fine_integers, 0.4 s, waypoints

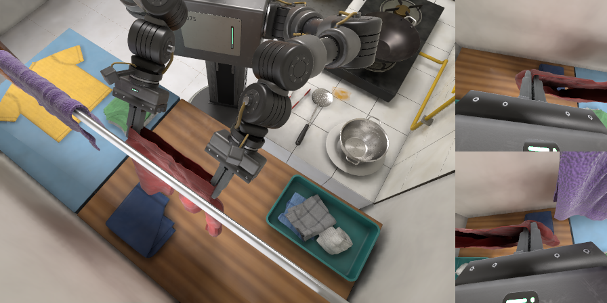R 619 -55 1183, 72 -17 -67, -26 -97 -3, 2. L 710 161 1184, 66 -33 -67, -44 -90 0, 2. Base. Camera 841 224 1751, -37 -9 -93, -22 98 -1
61852,-5510,118338,27771,-3832,12427,204,70976,16142,118380,26452,-6190,11693,203,0,0,0

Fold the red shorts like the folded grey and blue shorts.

61775,-5467,118356,27775,-3843,12462,0,70952,16115,118417,26444,-6169,11697,0,-23,-1,-1
